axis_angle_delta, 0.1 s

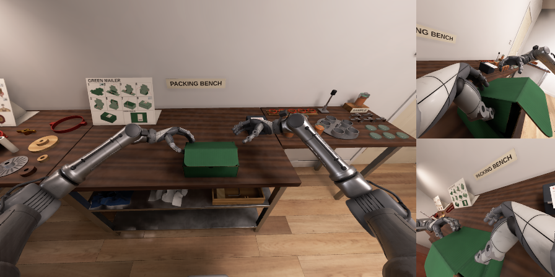R 668 -163 942, -30 86 -41, 96 26 -14, 80, tips 11 3 134, 25 99 136, 6 99 135, -11 99 131. L 639 78 907, -33 -76 -57, -84 50 -19, 54, tips 13 -15 134, 25 -85 135, 7 -85 136, -11 -88 131. Base. Camera 140 -3 1386, 75 -2 -66, -3 -100 0

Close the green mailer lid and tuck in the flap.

right position: 1.0 0.6 -0.1; rotation: 0.08 0.83 -0.55 9.0; thumb: 0.0 0.0 0.0; index: 0.0 0.0 0.0; middle: 0.0 0.0 0.0; ring: 0.0 0.0 0.0
left position: -0.1 0.0 -0.3; rotation: 0.43 0.88 0.21 0.9; gripper: 5.0; thumb: 0.1 -0.4 0.1; index: 0.0 0.0 0.0; middle: 0.0 -0.1 0.0; ring: -0.2 1.0 -0.1
base: 0.0 0.0 0.0
